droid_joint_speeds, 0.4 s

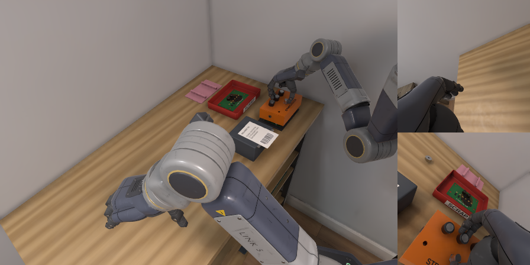R joints 15 7 46 106 15 -84 -36, 332 -475 93, -5 2 -100, 91 -40 -5, 48, tips 16 15 124, 24 78 125, 6 78 125, -10 43 56, -22 42 51. L joints -4 42 -3 99 -2 -104 6, 553 154 277, 0 0 -100, -100 0 0, 96, tips 15 12 123, 21 -106 124, 4 -106 125, -13 -107 122, -28 -104 102. Torso joints 698. Base. Camera 377 324 697, 25 -66 -71, -96 -27 -9

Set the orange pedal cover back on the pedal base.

[-0.02, -0.08, 0.00, -0.05, 0.06, 0.14, 0.00, 0.66, 0.000, 0.000, 0.000, 0.000, 0.000, 0.000, 0.000, 0.000, 0.000, 0.000, 0.000, 0.000, 0.000, 0.000, 0.000, 0.00, 0.00, 0.00, 0.00, 0.00, 0.00, 0.00, 0.00, 0.000, 0.000, 0.000, 0.000, 0.000, 0.000, 0.000, 0.000, 0.000, 0.000, 0.000, 0.000, 0.000, 0.000, 0.000, 0.000, 0.000, 0.000, 0.000]
